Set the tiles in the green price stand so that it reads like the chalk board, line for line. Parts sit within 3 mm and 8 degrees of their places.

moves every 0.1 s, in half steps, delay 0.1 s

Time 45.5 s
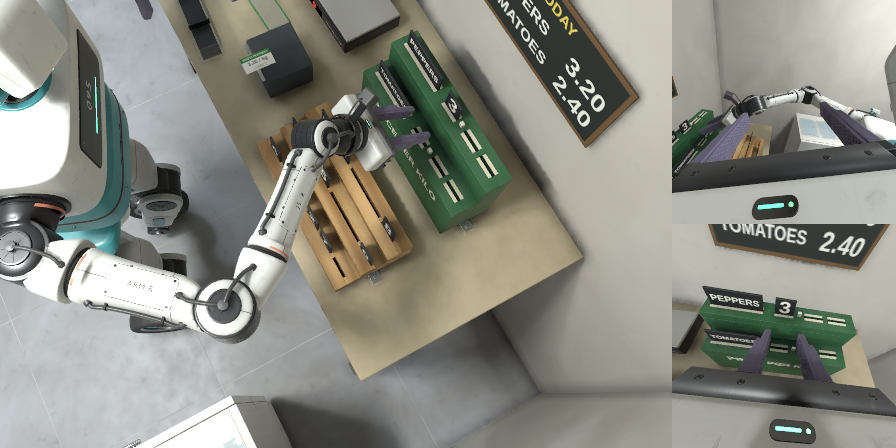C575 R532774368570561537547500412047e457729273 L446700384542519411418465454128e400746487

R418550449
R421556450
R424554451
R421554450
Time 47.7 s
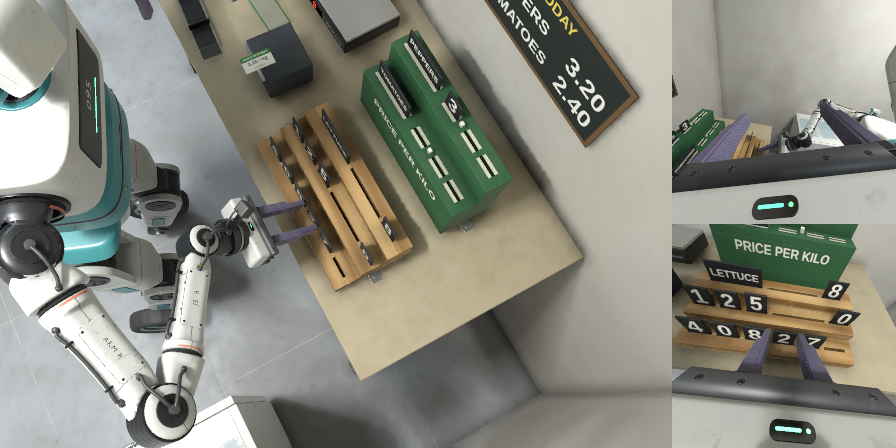C575 R484812337570561537547500412047e431749240 L446700384542520411418465454128e400746487

R507506505
R507506505
R509506504
R509508504
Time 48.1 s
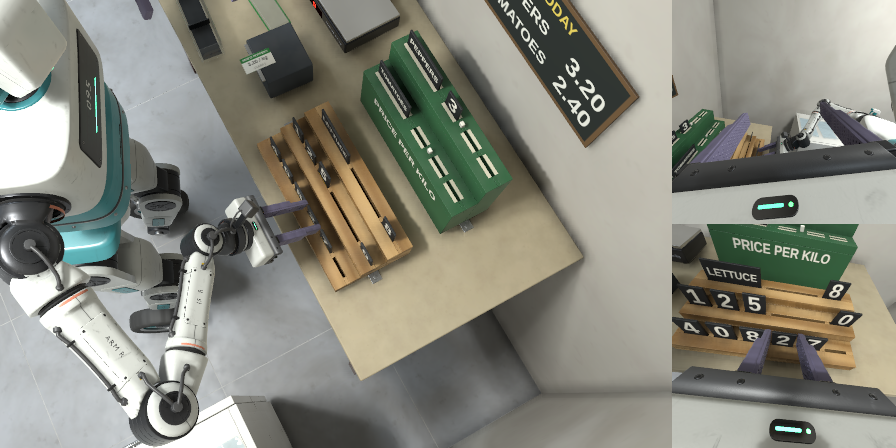C575 R486814338570561537547500412047e433749242 L446700384542520411418465454128e400746487

R506508504
R506506504
R507506505
hold
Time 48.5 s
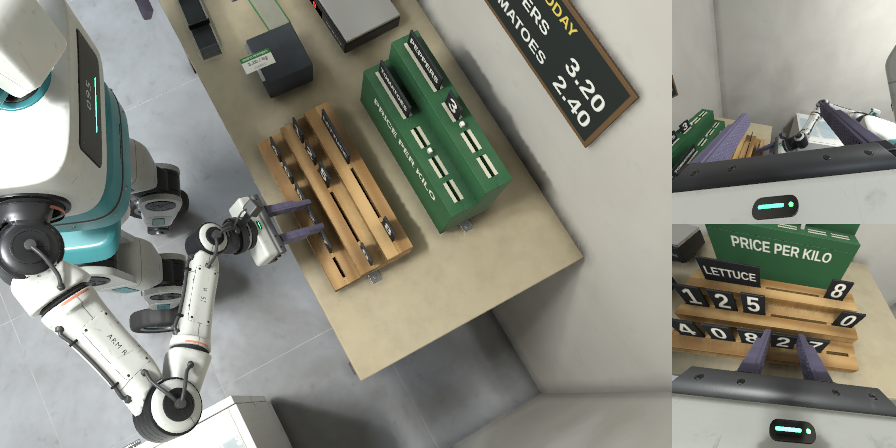C575 R488815339570561537547500412047e434750243 L446700384542520411418465454128e400746487

R503502501
hold
hold
hold
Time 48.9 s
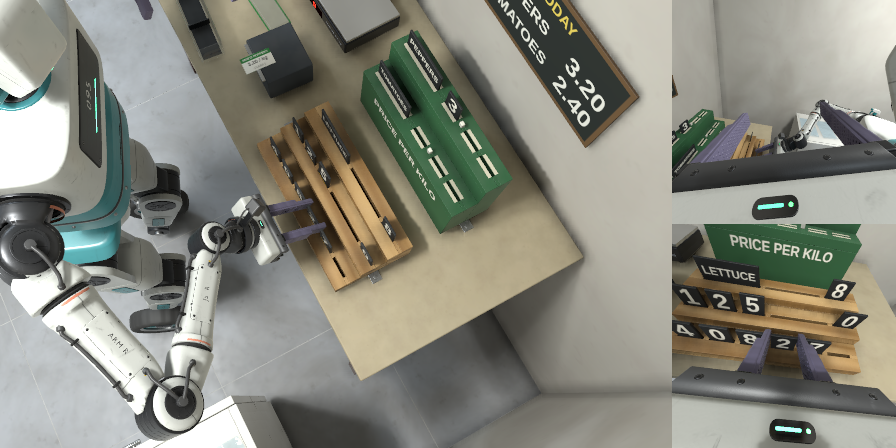C575 R488816339570561537547500412047e434750243 L446700384542520411418465454128e400746487

hold
R500500500500500500486
hold
hold
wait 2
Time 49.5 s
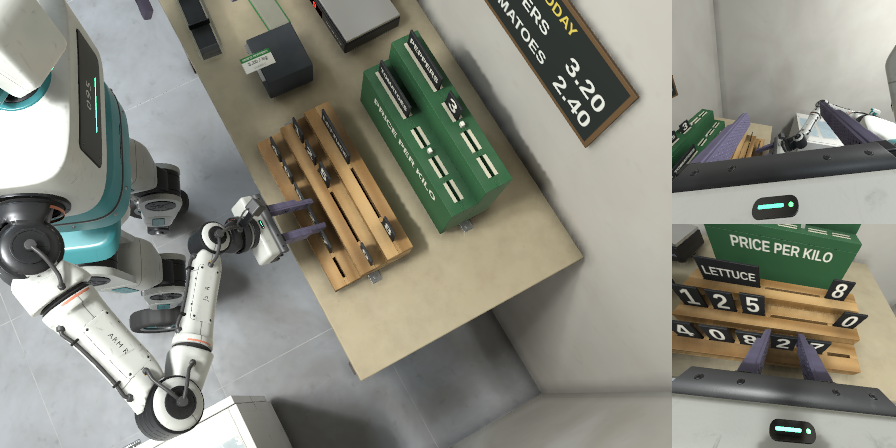C575 R488816339570561537547500412044e434750243 L446700384542520411418465454128e400746487

hold
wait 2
R500486500
R500470500
R502454499
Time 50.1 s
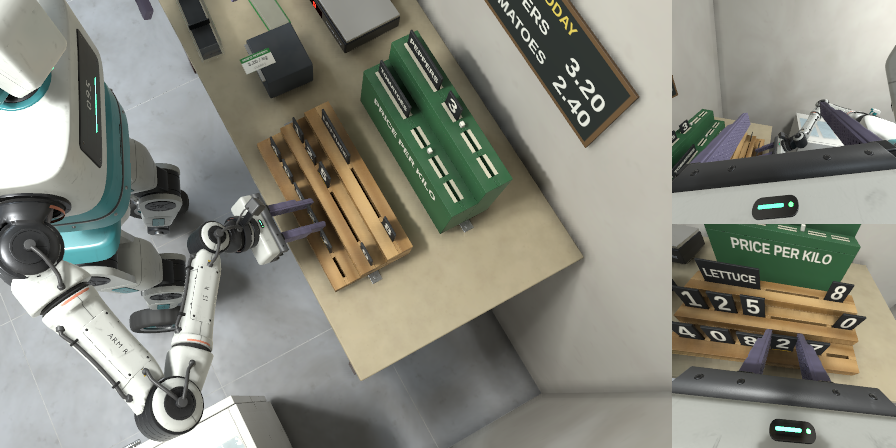C575 R488813339570561537547500412044e434750243 L446700384542520411418465454128e400746487

R508440503e509466495
R528428511e520456503
R547422517
R563426522
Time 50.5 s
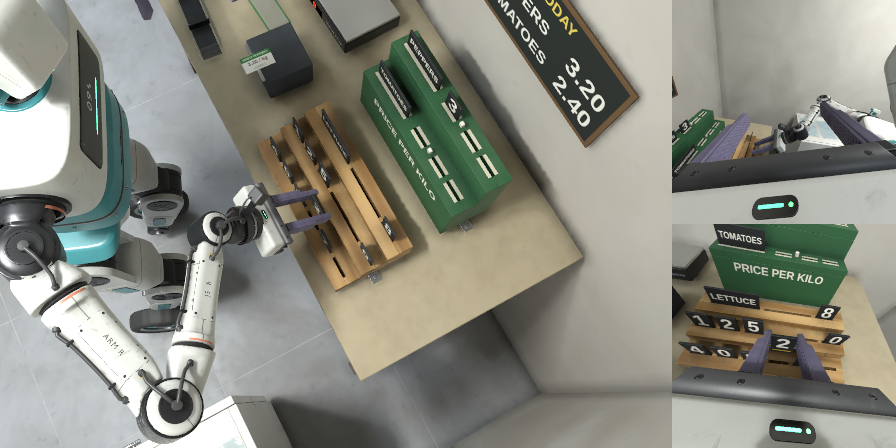C575 R494797341570561537547500412044e437740243 L446700384542520411418465454128e401746486

R573436526
R579442527
R581444526
R581446526
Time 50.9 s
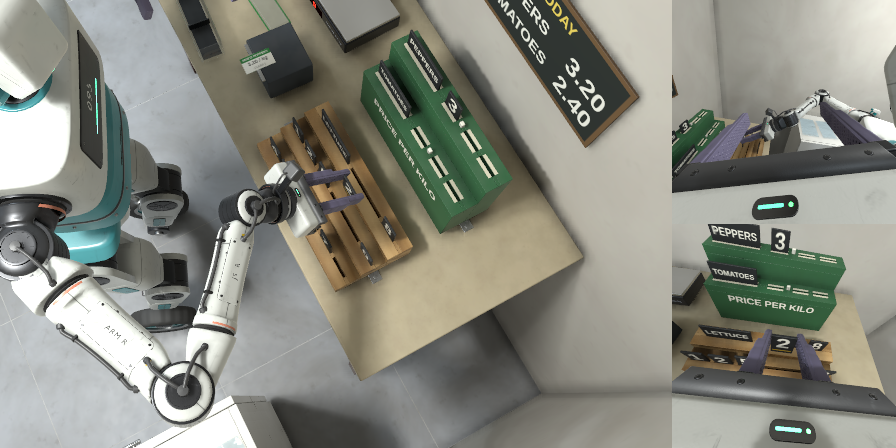C575 R511784347570562537547500412044e444733250 L446700384542520411418465454128e401746486

R583450527
R586454528
R586456528
R586458528
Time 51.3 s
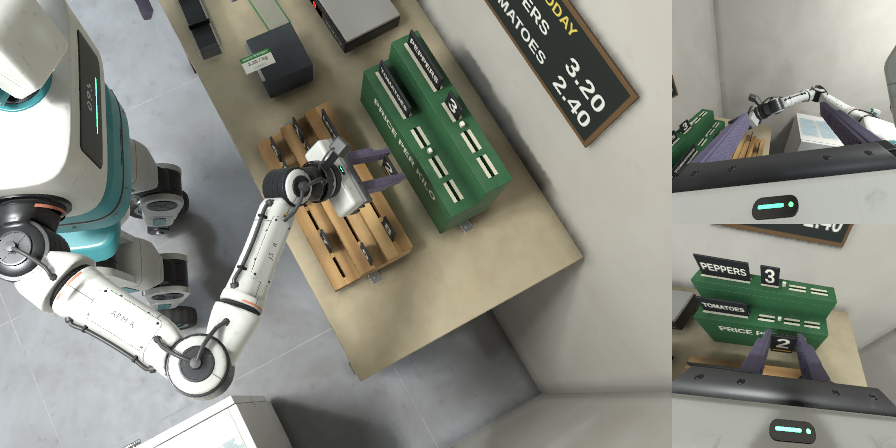C575 R530774353570562537547500412044e451727260 L446700384542520411418465454128e401746486

R587460530
R588462532
R588466532
R584474529
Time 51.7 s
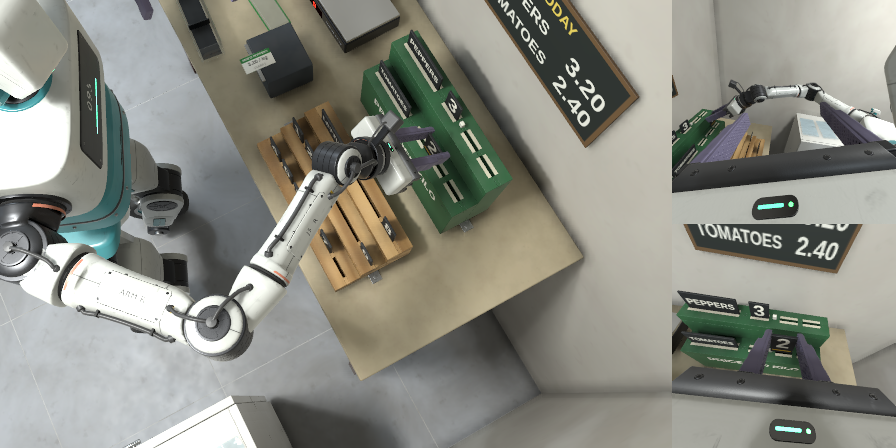C575 R549765360569562537547500412044e457724275 L446700384542520411418465454128e401746487

R577484528
R562496525
R546508519
R527514509
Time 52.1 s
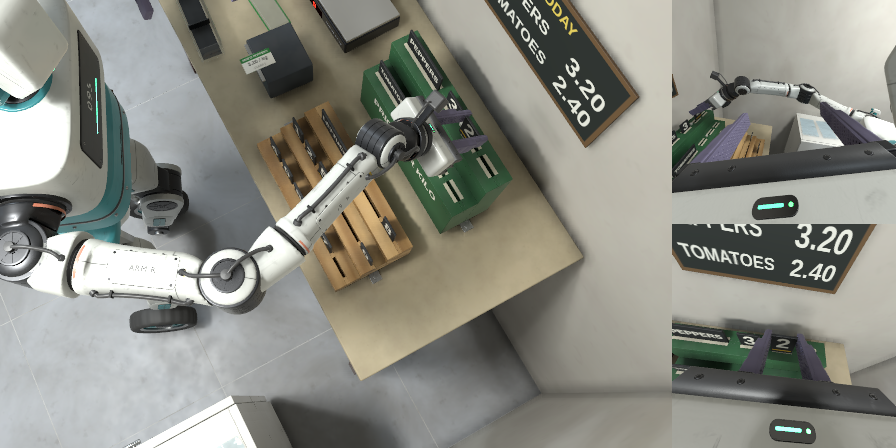C575 R562763365569562537547500412044e460724287 L446700384542520411418465454128e401746487

R510516502e500502509
hold
R500502500
hold
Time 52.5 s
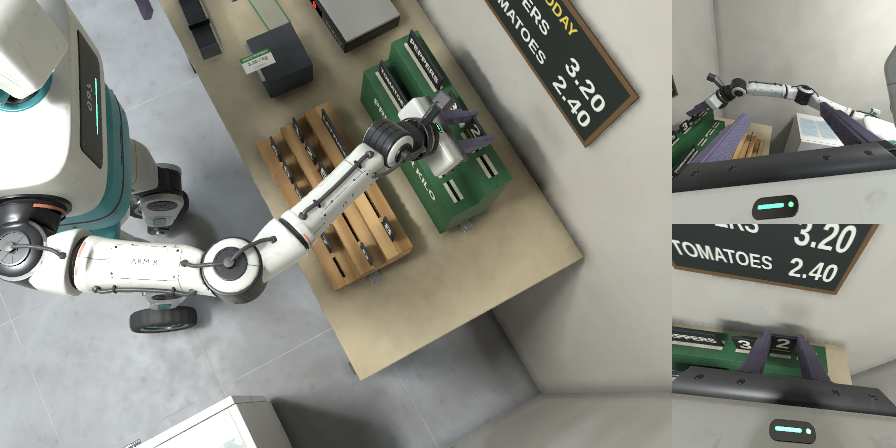C575 R565765366570561537547500412044e461725291 L446700384542520411418465454128e401746486

hold
hold
R500504500
R500508500
R500510500
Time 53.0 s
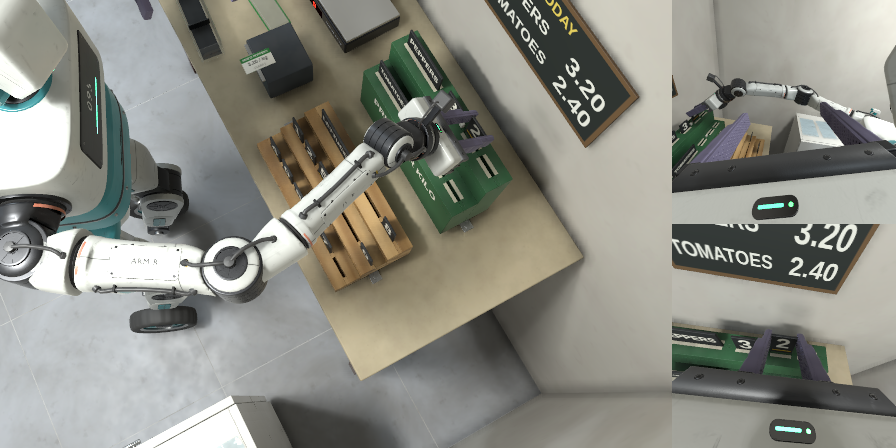C575 R565766366570561537547500412044e461725292 L446700384542520411418465454128e401746486

R500510500
R500512500
R500512500
R500510500
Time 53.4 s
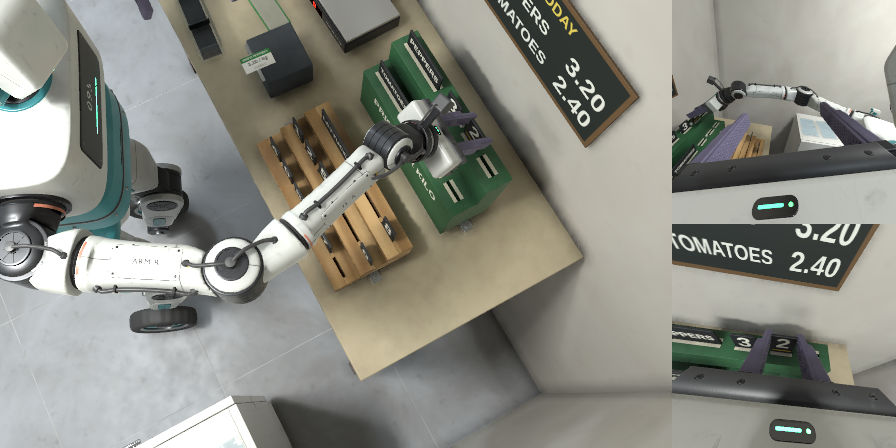C575 R565768366570561537547500412044e461726291 L446700384542520411418465454128e401746486

R500510500
R500512500
R500512500
R498510501
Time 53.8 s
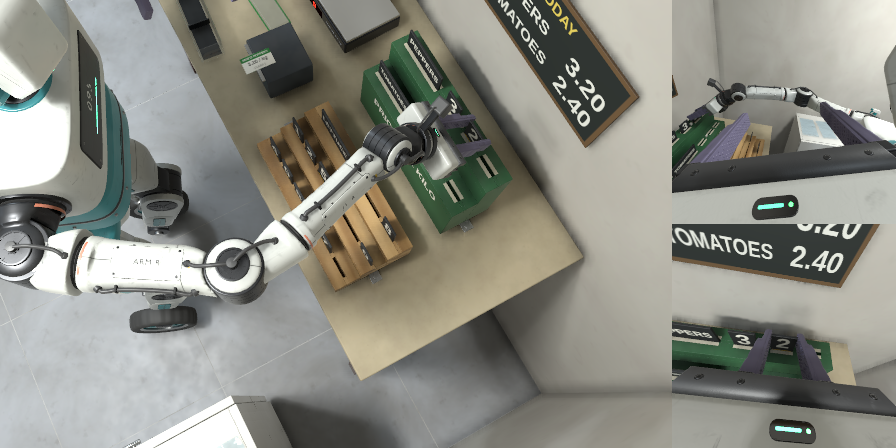C575 R565771366570561537547500412044e461728291 L446700384542520411418465454128e401746486

R498506501
hold
hold
R500500500501500502510
R500500500501500502503
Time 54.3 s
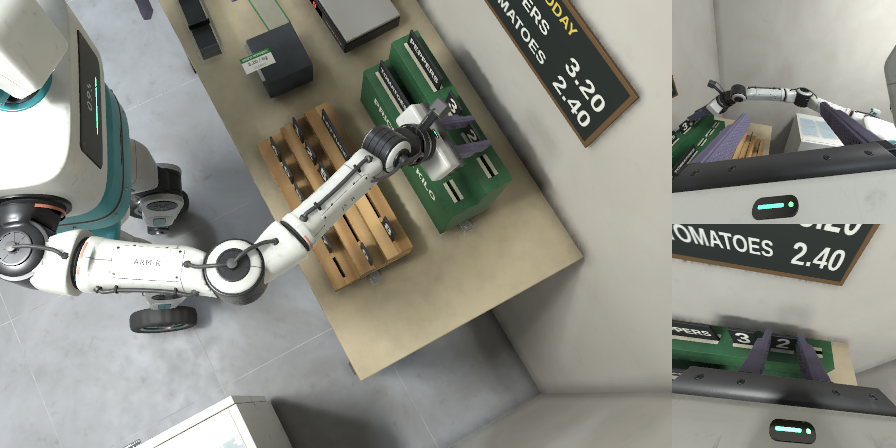C575 R564772366570561537547500412044e461728291 L446700384542520411418465454128e401746486

R497498499
R485488492
R468478485
R449480479
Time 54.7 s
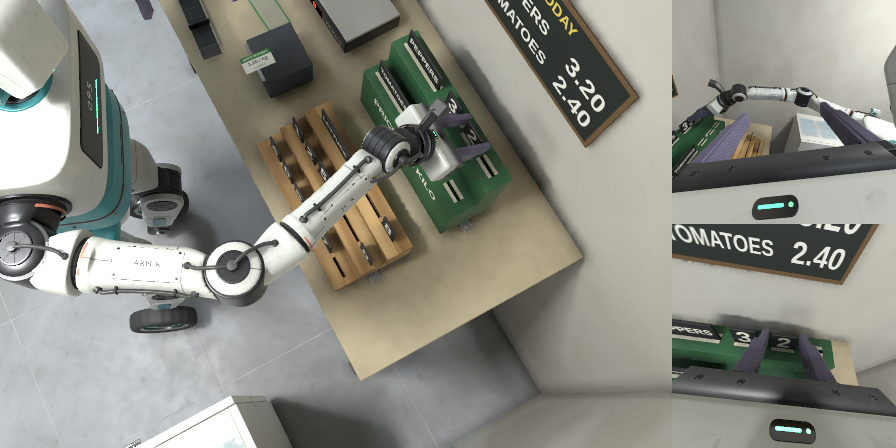C575 R562770365570561537547501412049e460726287 L446700384542520411418465454128e401746486

R430494482
R417512486
R408528491
R403538495498500501500
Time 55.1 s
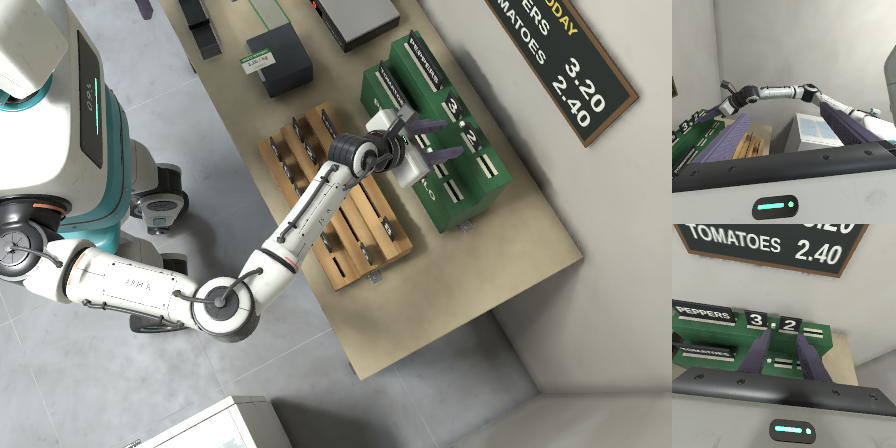C575 R546770361570561537547500412047e457726272 L446700384542519411418465454128e401746486

R404544497e485510463
R405546499
R408546500
R408546500
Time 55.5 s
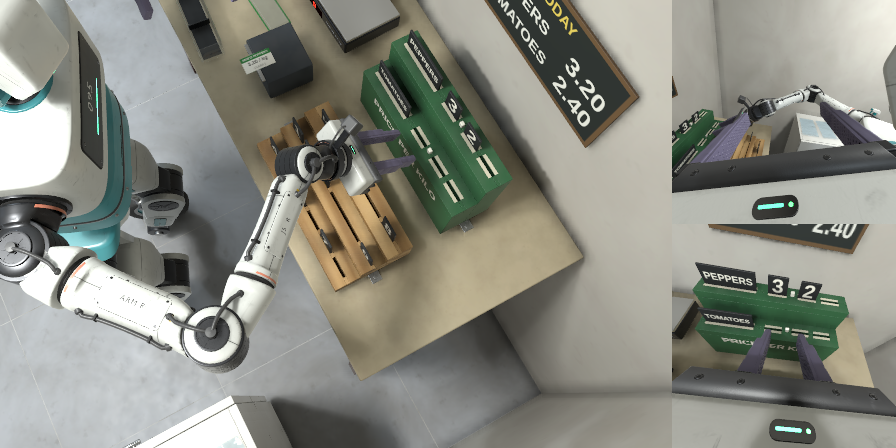C575 R525779361570561537547500412047e453729265 L446700384542519411418465454128e401747486

R407548502
R409546501
R409548501
R409548501500500500500
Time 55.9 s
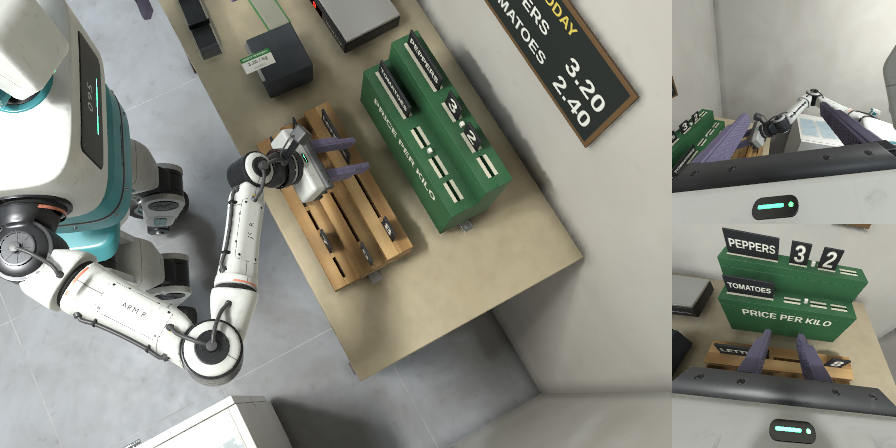C575 R504789361570561537547500412047e452737262 L446700384542519411418465454128e401747486

R410548503
R411550502
R413550501
R419548503
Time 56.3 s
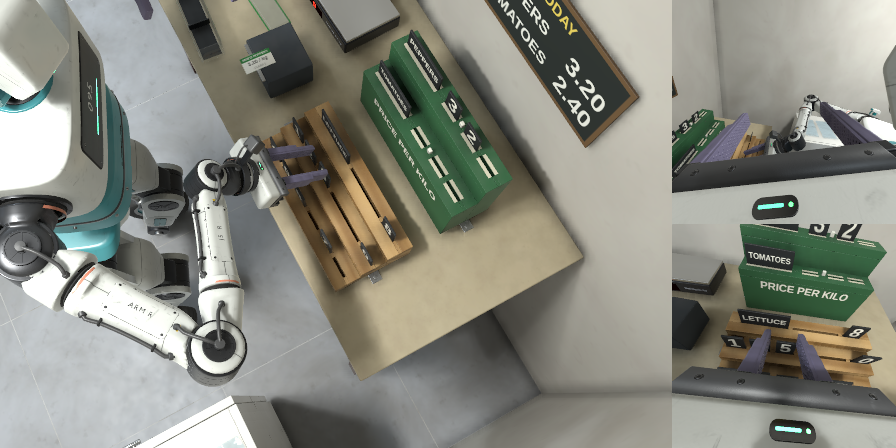C575 R484800361570561537547500411047e451747264 L446700384542520411418465454128e401747486

R428546503
R445540503
R466534504
R488524504
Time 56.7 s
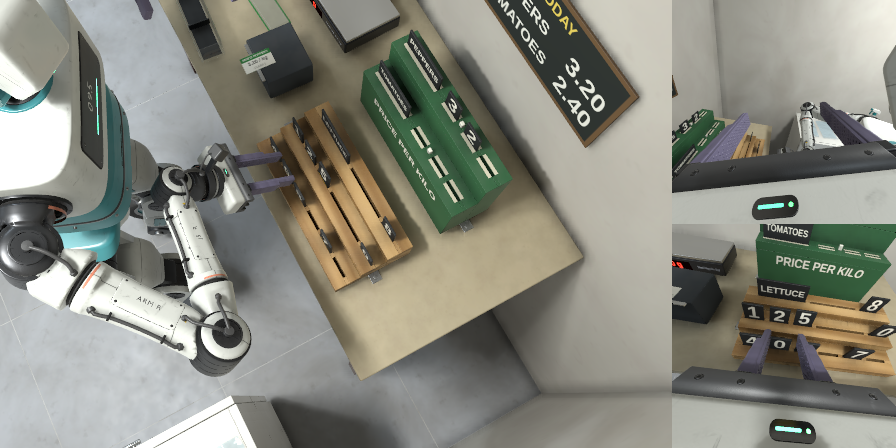C575 R470809362570561537547500412047e451756269 L446700384542520411418465454128e401747486

R504514504
hold
hold
R500500500
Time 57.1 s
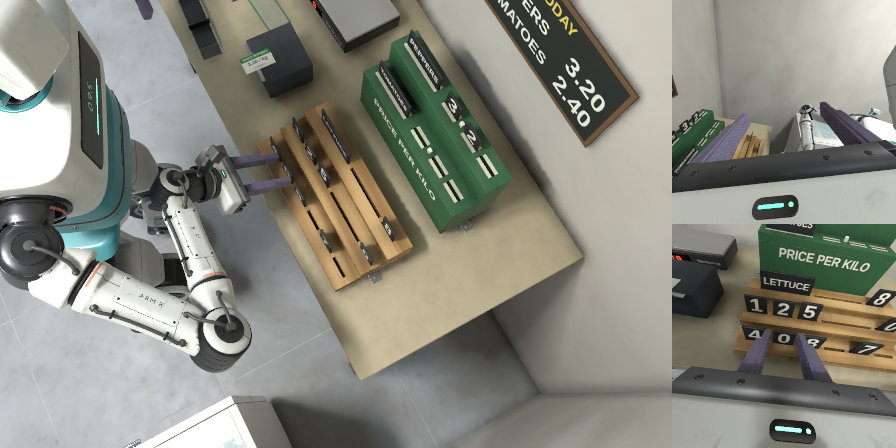C575 R470812363570561537547500412047e451757269 L446700384542520411418465454128e401747486

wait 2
R502502499
R506504499500498500500
R507506501
R508506503
R507508505
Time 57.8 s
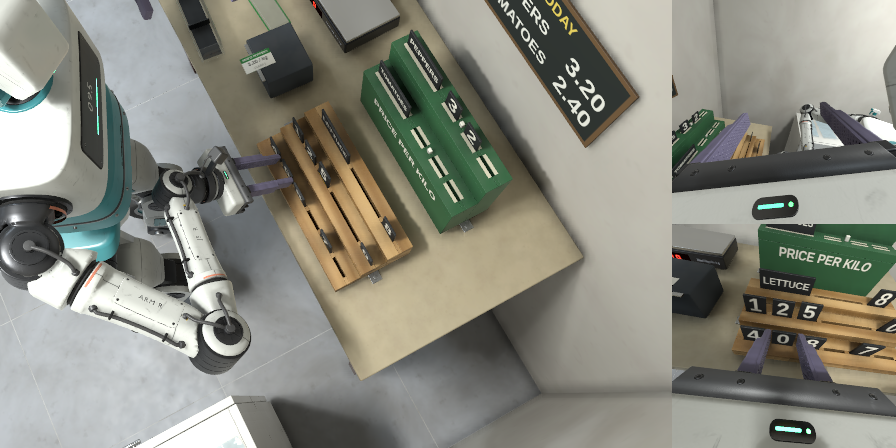C575 R471813363570561537547500412047e450757269 L446700384542520411418465454128e401747486

R507508505
R506506504
R506506504
R509506504
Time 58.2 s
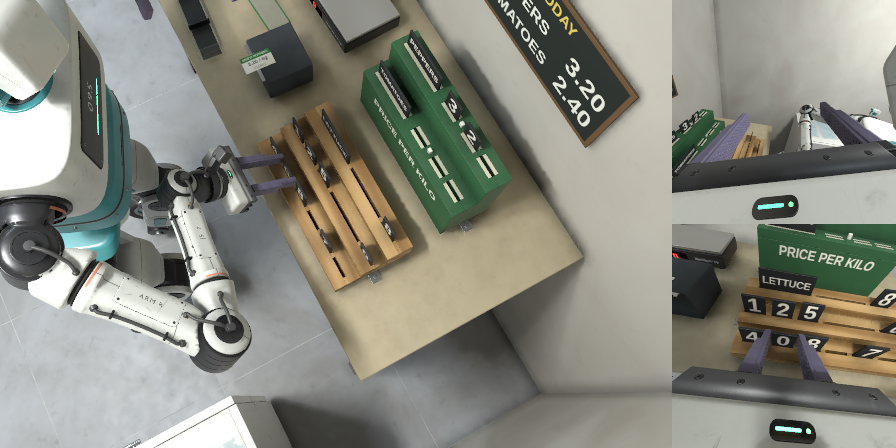C575 R473814364570561537547500412047e451757269 L446700384542520411418465454128e401747486

R509508504
R506506504
hold
hold
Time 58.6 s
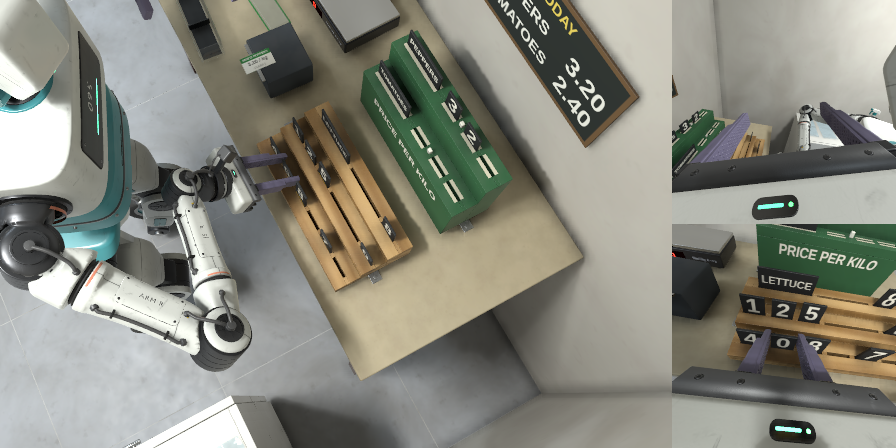C575 R474816364570561537547500412047e451757270 L446700384542520411418465454128e401747486

R500500500500500500486
hold
hold
hold
hold
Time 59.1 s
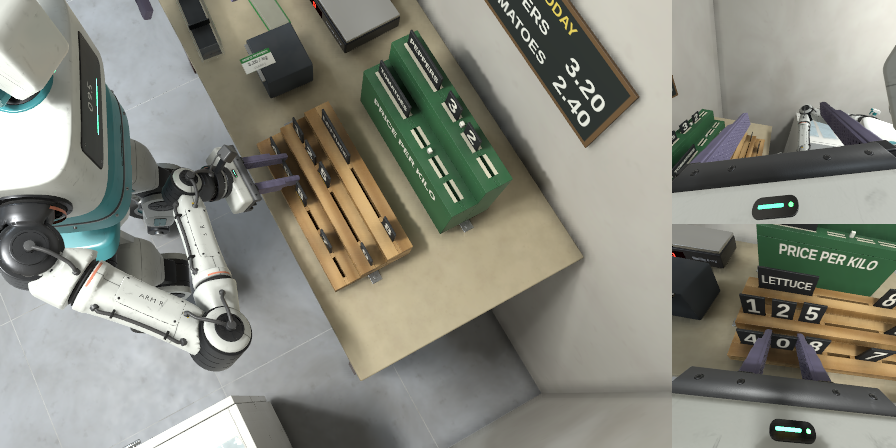C575 R474816365570561537547500412044e451757270 L446700384542520411418465454128e401747486

hold
R500486500
R500468500
R502448499
R504432500
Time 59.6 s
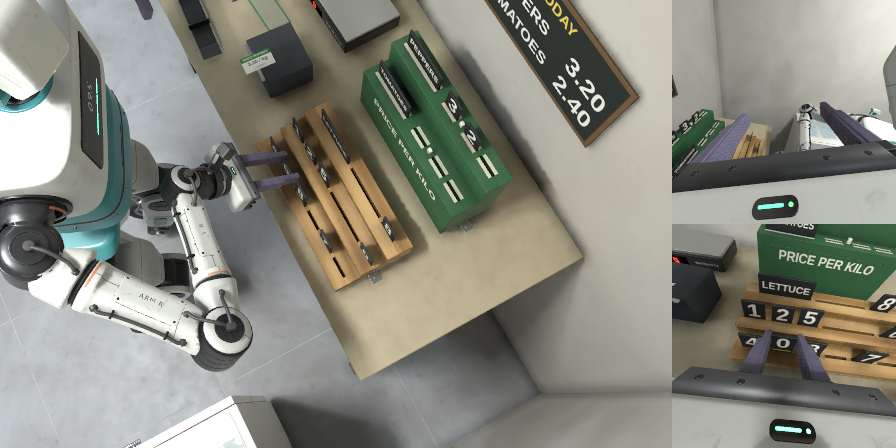C575 R475809364570561537547500412044e452754269 L446700384542520411418465454128e401747486

R515416499
R530406498
R551408494
R569418490
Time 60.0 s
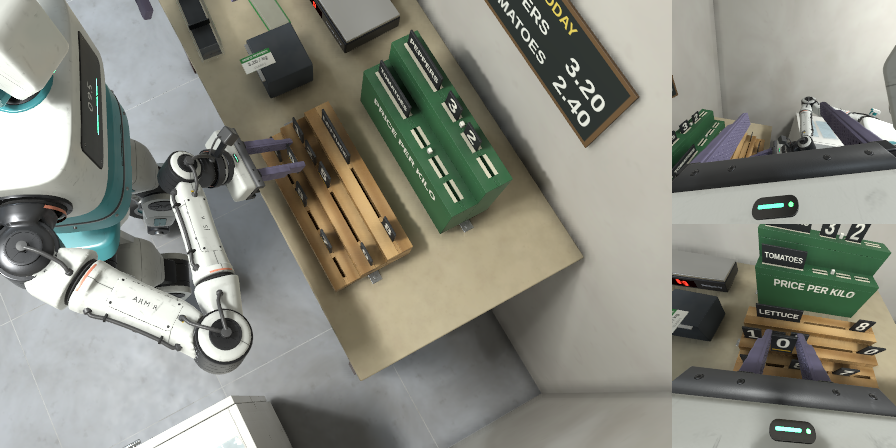C575 R481790364569562537547500412044e453741266 L446700384542519411418465454128e401747486

R582432485
R591442485
R597450482
R600458481e493468486
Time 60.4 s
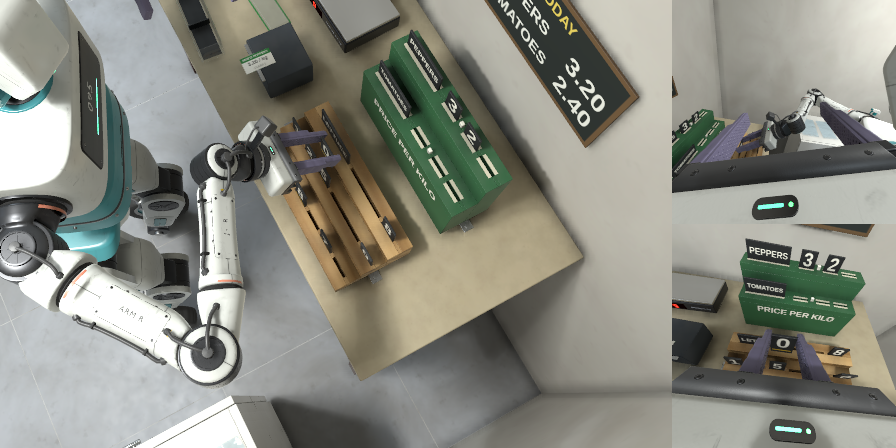C575 R501776360569562537547500412044e451732260 L446700384542519411418465454128e401747486

R602464480
R602468480
R603472482
R604472483
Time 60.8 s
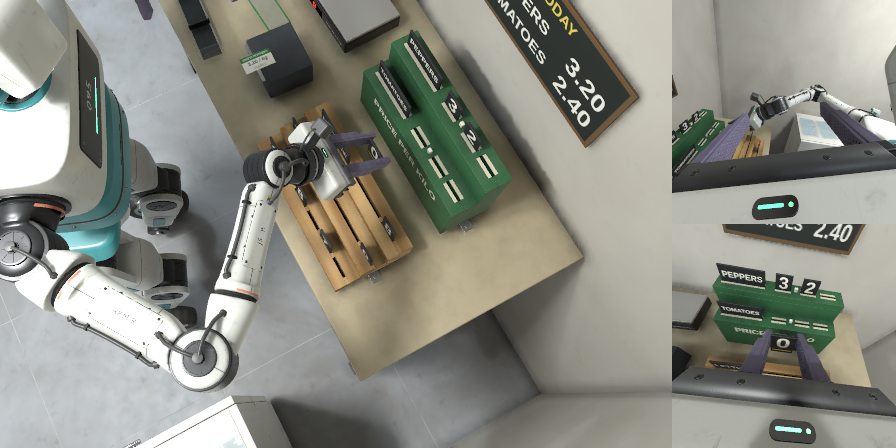C575 R524769356569562538548500412044e451727260 L446700384542520411418465454128e401746487

R605476482
R605478485
R605482487
R606484489
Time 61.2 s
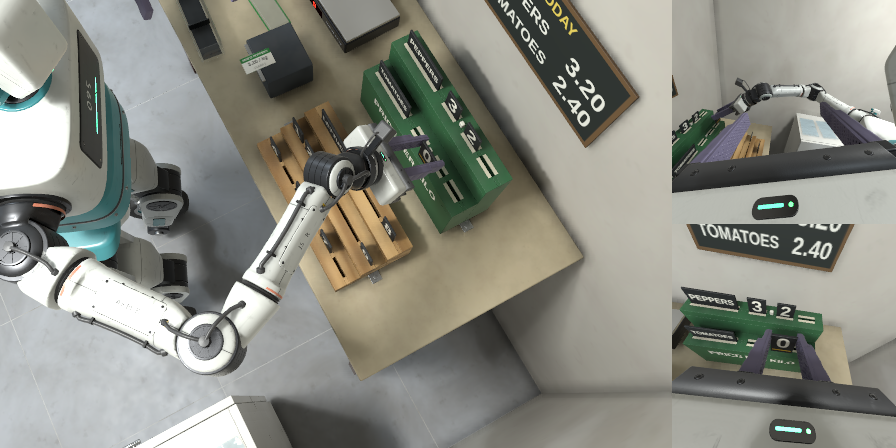C575 R547764353569562538548500412044e455725268 L446700384542520411418465454128e401746487

R600490494
R589496500
R572502506
R554510509
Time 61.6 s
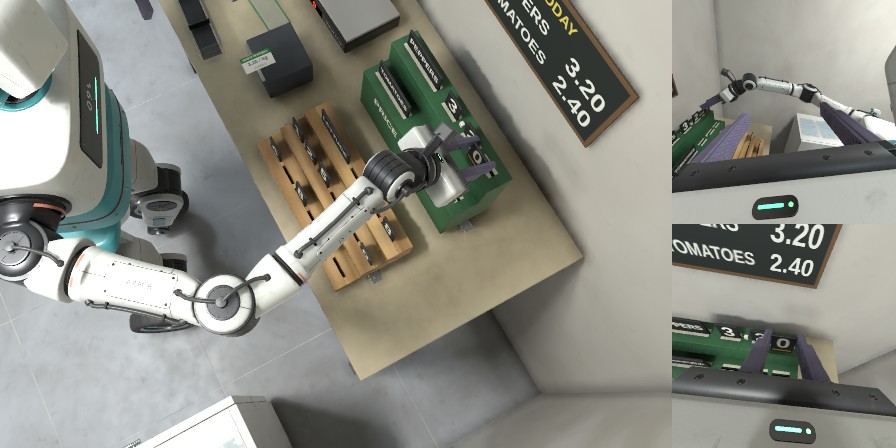C575 R567762352569561538548501412044e460726283 L446700384542520411418465454128e401746487

R529516508
R510518506
hold
R500504500
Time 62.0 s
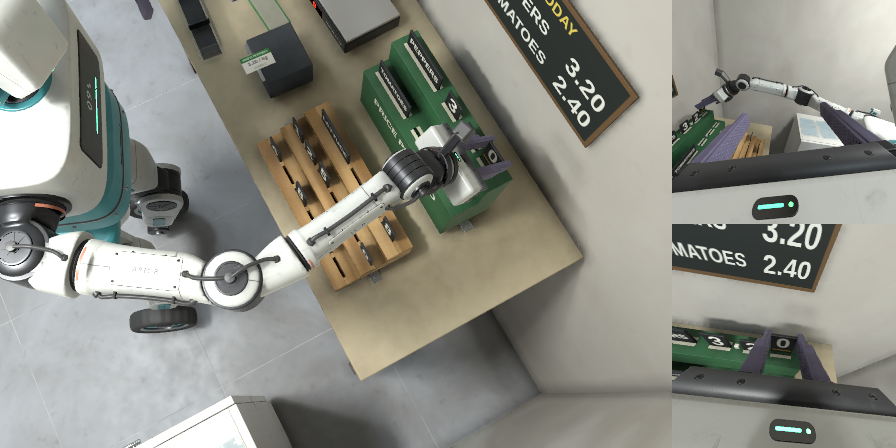C575 R571764353570561537547500412044e460728288 L446700384542520411418465454128e401746487

hold
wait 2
R498506501
R500510500
R501512497
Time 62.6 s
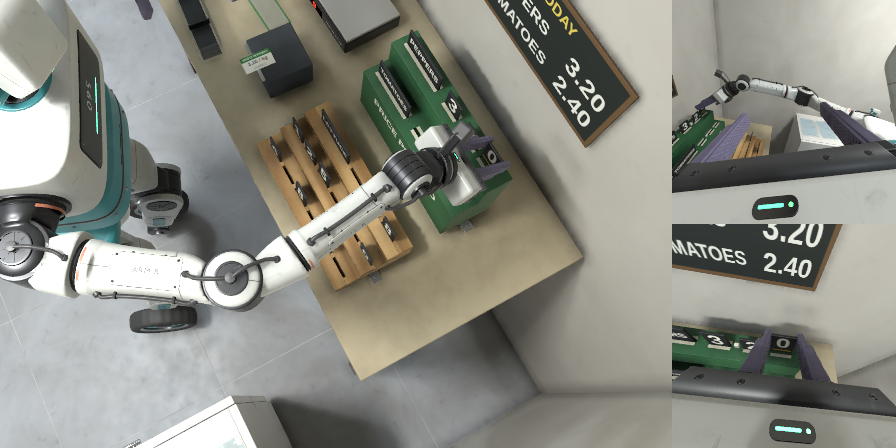C575 R571766353570561537547500412044e461728288 L446700384542520411418465454128e401746487

R500512500
R500512500
R500512500
R500510500
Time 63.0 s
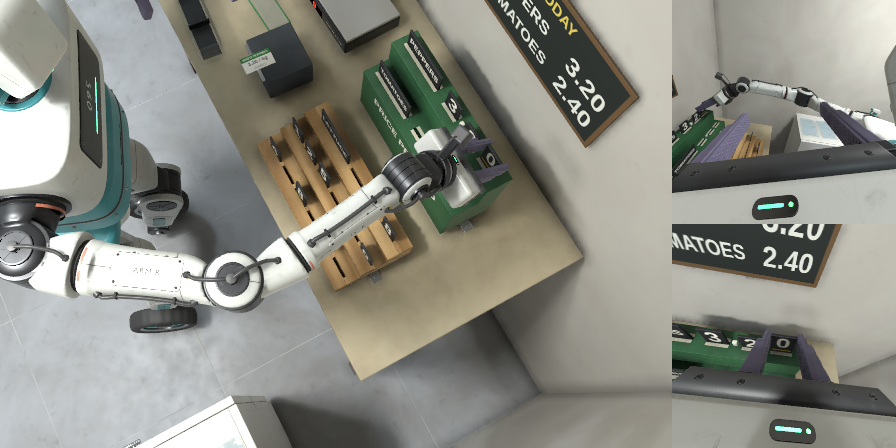C575 R571768353570561537547500412044e461730288 L446700384542520411418465454128e401746487

R500510500
R500510500
R500512500
R500512500
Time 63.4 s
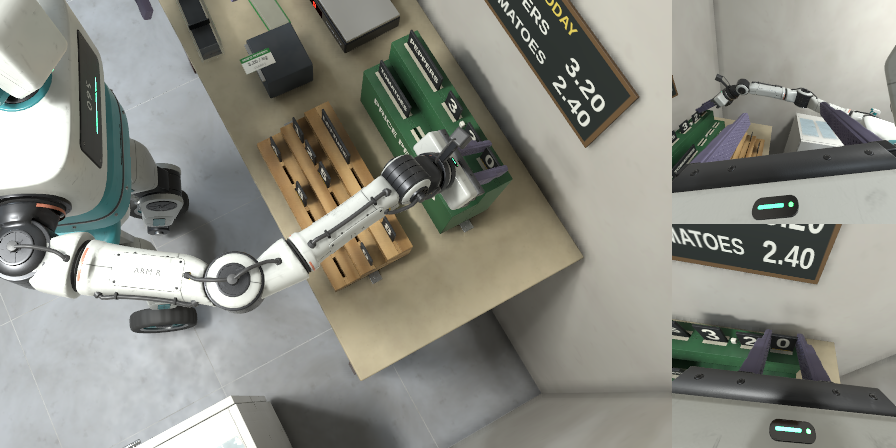C575 R571771353570561537547500412044e460731288 L446700384542520411418465454128e401746487

R500508500
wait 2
R500500500500500500510
R500500500500500500503
R496496496e500490491
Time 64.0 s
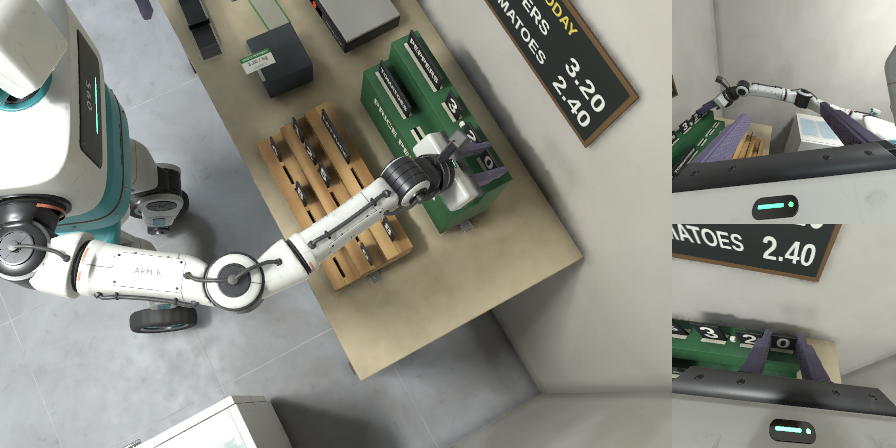C575 R571772353570561537547500412044e460732288 L446700384542520411418465454128e401746487

R481484489
R461476486
R439484486
R420500493
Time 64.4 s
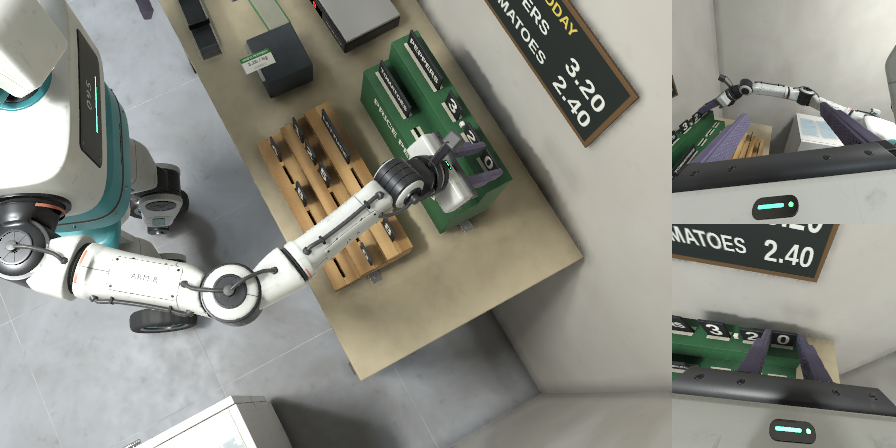C575 R565768351570561537547500412047e458728277 L446700384542519411418465454128e400746487

R406520505
R399532518
R399540522e482510460
R400544524502500499500
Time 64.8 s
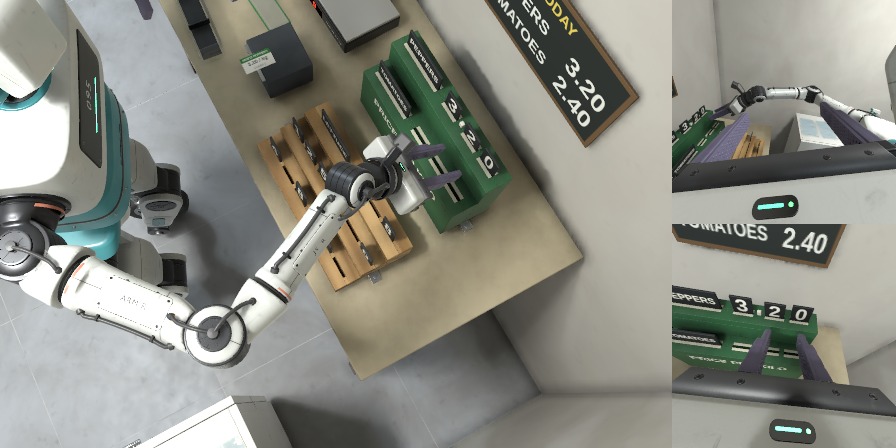C575 R544773352570561537547500412047e454729265 L446700384542519411418465454128e401746487

R401546526
R404544526502500499500
R404546528
R404548528499500498500
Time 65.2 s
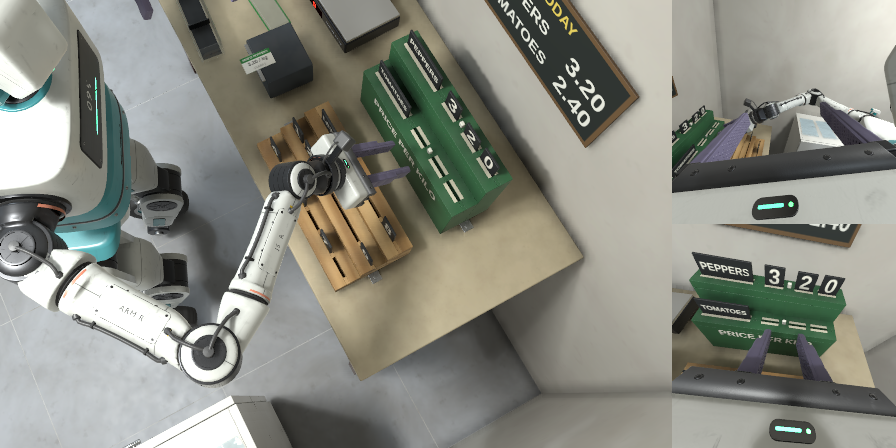C575 R525781357571559538547500412047e452734261 L446700384542520411418465454128e401746486

R405548530501500497500
R405548530
R406548527
R409548528
